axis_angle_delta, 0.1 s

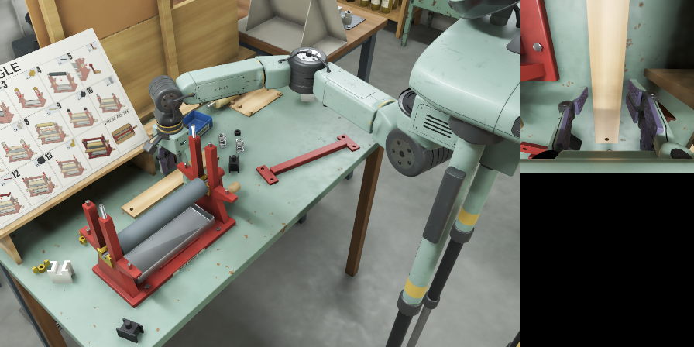R 762 247 30, 0 0 -100, 100 1 0, 64. Base. Camera -60 851 928, 49 -56 -67, -75 -66 0

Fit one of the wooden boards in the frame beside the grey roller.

position: 0.0 0.0 -0.5; rotation: 0.71 -0.69 -0.16 0.1
base: 0.0 0.0 0.0
